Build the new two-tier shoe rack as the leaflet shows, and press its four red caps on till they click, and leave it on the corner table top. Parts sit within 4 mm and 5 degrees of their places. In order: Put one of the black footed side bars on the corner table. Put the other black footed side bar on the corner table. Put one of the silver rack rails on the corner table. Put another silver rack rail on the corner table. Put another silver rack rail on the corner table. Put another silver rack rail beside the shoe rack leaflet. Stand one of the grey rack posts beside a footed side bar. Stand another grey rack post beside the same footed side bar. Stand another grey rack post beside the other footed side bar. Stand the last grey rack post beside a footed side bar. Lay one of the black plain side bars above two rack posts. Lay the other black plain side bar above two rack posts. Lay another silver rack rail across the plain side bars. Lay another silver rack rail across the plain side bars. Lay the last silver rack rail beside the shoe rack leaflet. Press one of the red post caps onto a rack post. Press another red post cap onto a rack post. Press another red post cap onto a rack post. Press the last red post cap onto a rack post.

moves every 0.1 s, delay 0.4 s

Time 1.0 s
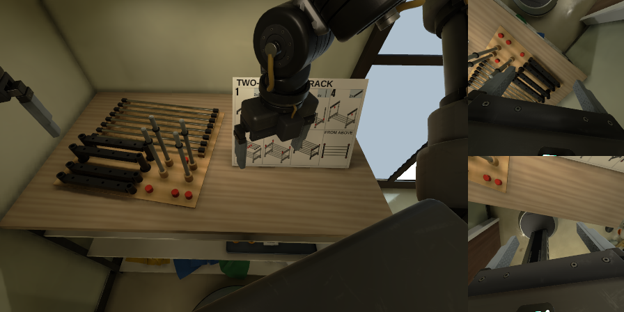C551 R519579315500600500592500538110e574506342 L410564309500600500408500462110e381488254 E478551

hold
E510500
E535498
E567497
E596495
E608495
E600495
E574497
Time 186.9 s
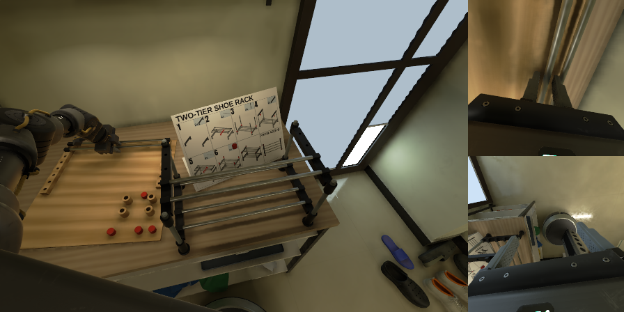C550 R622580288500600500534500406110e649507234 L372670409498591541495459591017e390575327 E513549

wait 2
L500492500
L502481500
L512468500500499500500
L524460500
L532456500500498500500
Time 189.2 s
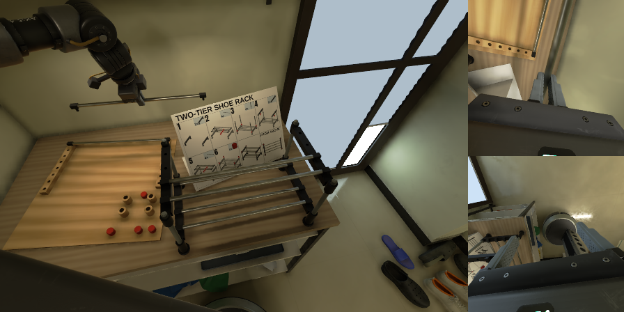C550 R622580288500600500534500406110e649506234 L425603403493591540485459590010e393529329 E513549

L545507467499498500500e531485508
L546508466e535484507
L545508467e538486507
L545508468e541490507
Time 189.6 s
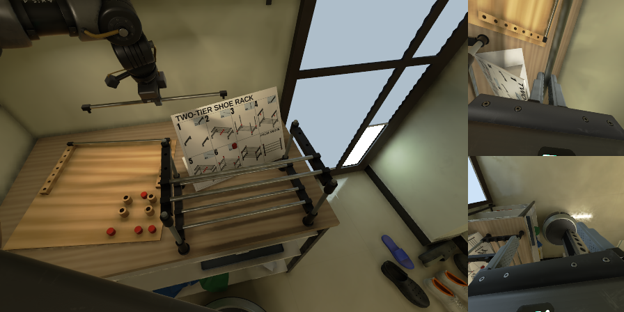C550 R622580288500600500534500406110e649506234 L444600391492591541482459589010e403521332 E513549

L546508468e544494507
L546509469e550489503
L546508469e553489501
L547507470e552495500
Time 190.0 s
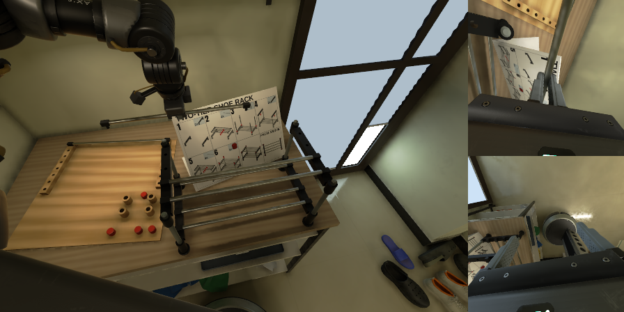C550 R622580288500600500534500406110e649506234 L461603379491591540481459589010e414516334 E513549

L547507471e551501499
L546507472e554497493
L544506474e553493488
L534506481e540497490
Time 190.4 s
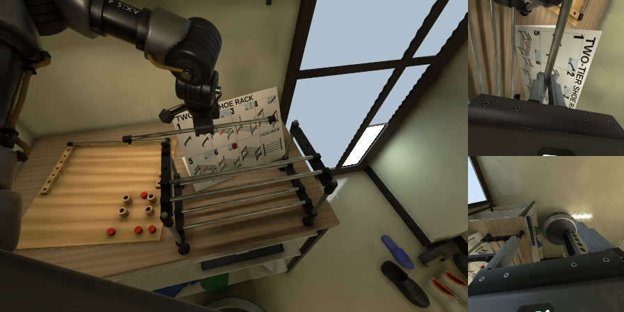C550 R622580288500600500534500406110e649507234 L483607364491591540481459589010e440512336 E513549

L522506487
L510504494
hold
hold
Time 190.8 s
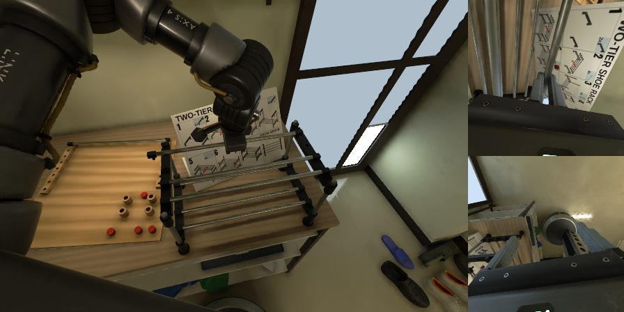C550 R622580288500600500534500406110e649506234 L502609353491591540481459589010e461510332 E513549

hold
hold
hold
hold
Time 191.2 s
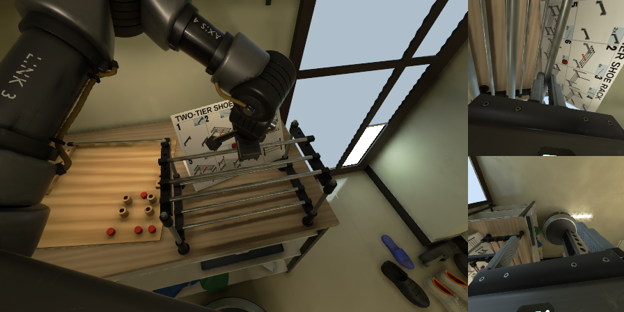C550 R622580288500600500534500406110e649507234 L506611351491591540481459589010e464511332 E513549

L500501501
L499503501500499500500
L500504500
L500504500
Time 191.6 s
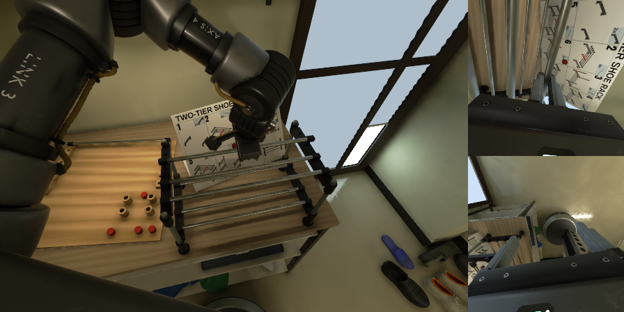C550 R622580288500600500534500406110e649507234 L506611351492591540481459589010e464511332 E513549

L500505500
L500505500
L500505499
L499505499
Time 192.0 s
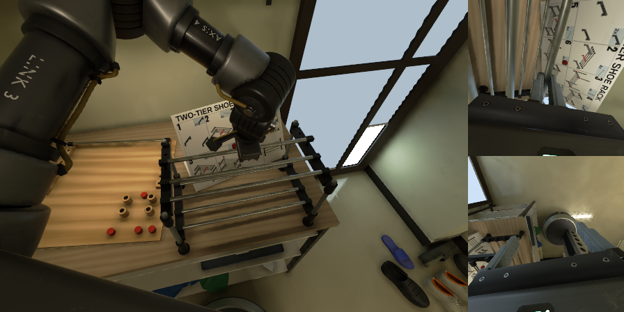C550 R622580288500600500534500406110e649507234 L506612351491591540480459589010e465513332 E513549

L499505500
L500505500
L500504500
L500504500
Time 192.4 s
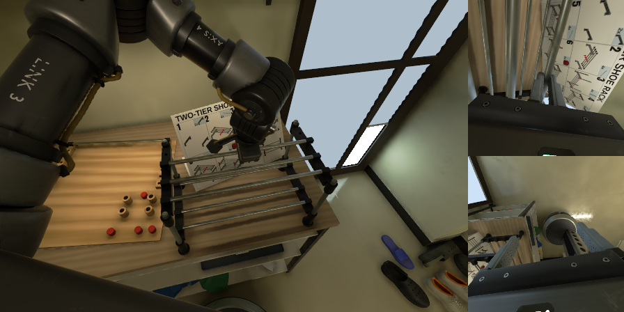C550 R622580288500600500534500406110e649507234 L506614351491591540480459589010e465514333 E513549

hold
L499501500
hold
hold
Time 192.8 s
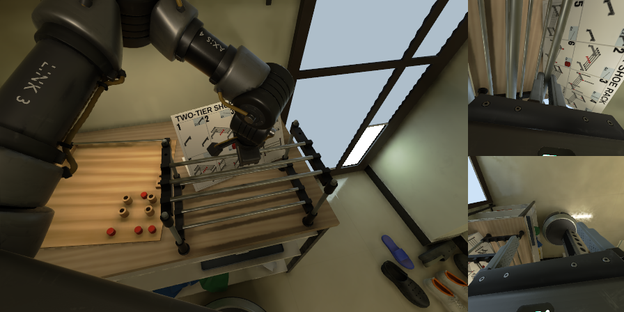C550 R622580288500600500534500406110e649507234 L506616351491591540480459589010e465516333 E513549

L500501500
L500501500500500500514
hold
hold
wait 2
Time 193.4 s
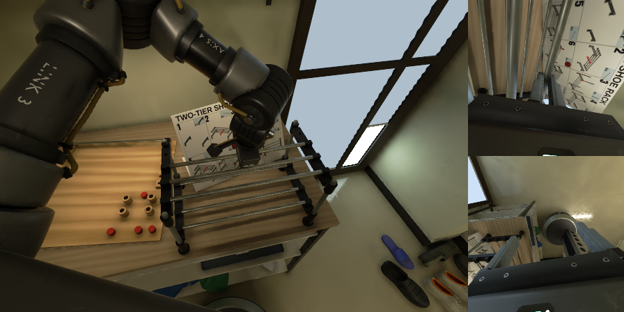C550 R622580288500600500534500406110e649507234 L506617351491591540480459589010e465516334 E513549

hold
hold
hold
L501489496
L499479493
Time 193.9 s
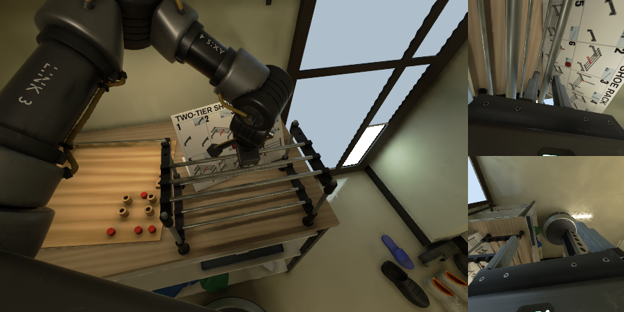C550 R622580288500600500534500406110e649507234 L506617351491591540480459589024e465516334 E513549

L485476500
L469478510e465481500
L457482520e453484502
L451487524e448490502
L449492525e446496502
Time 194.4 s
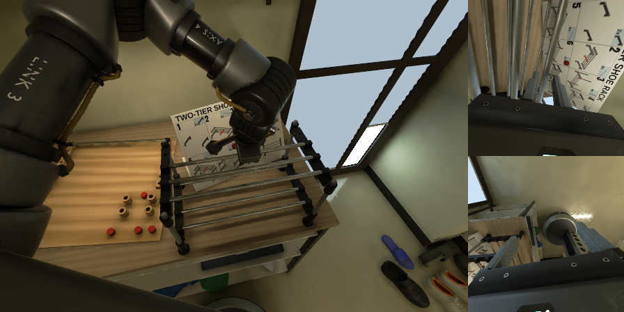C550 R621580288500600500534500406110e648507234 L504610350491591540481459589024e462511332 E513549

L449495524e446499501
L450499524501501500500e447504500
L450503524502502500500e448508498
L450508523502502501500e450514497
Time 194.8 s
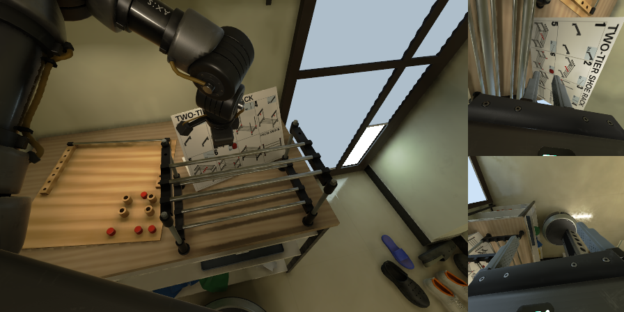C550 R622580288500600500534500406110e649506233 L485604359492591540480459589024e441506333 E513549

L451511523502502501500e448525498
L452515523
L452518523502501500500e450531494
L452521522502502500500e452534491
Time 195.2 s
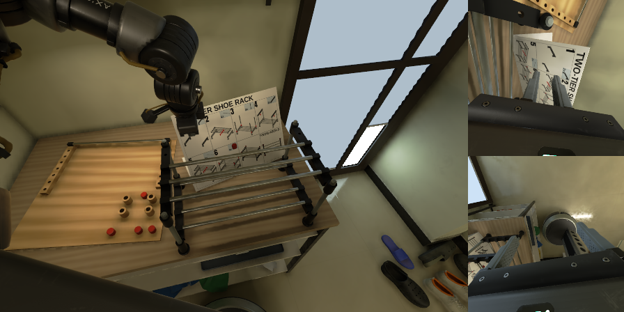C550 R622580288500600500534500406110e649507234 L464605369492591541483458589024e419510333 E513549

L454523521502502500500e455536489
L455525520502502500500e461537488
L455527520502502500500e467531487
L456528520502502500500
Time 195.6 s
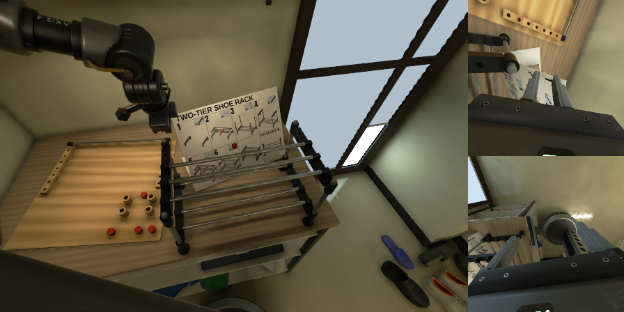C550 R622580288500600500534500406110e649507233 L443613379493590543485456589024e398523330 E513549

L457528520503502500500
L458529519503502500500
L457530519502502500500e481528488
L458530519502502500500
